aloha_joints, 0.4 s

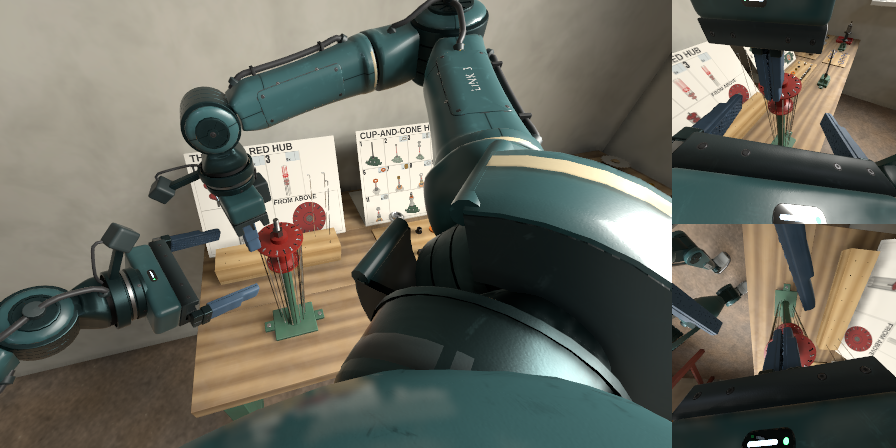R joints 120 60 -122 122 99 -80 -11, 380 -262 310, -1 -4 -100, 93 -38 1, 1. L joints 79 12 -98 93 -44 20 -75, 373 -209 314, -17 -92 -34, -94 25 -21, 110. Torso joints 486. Base. Head -55 43. Camera 76 -68 659, 42 -60 -68, -82 -57 0
[1.372, 0.207, -1.708, 1.616, -0.774, 0.355, -1.306, 1.00, 2.095, 1.042, -2.128, 2.121, 1.728, -1.397, -0.193, 0.01, 0.486, 0.000, 0.000, 0.000, -0.965, 0.750]

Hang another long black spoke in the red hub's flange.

[1.372, 0.207, -1.708, 1.616, -0.774, 0.355, -1.306, 1.00, 2.095, 1.042, -2.128, 2.121, 1.727, -1.397, -0.193, 0.20, 0.486, 0.000, 0.000, 0.000, -0.964, 0.750]
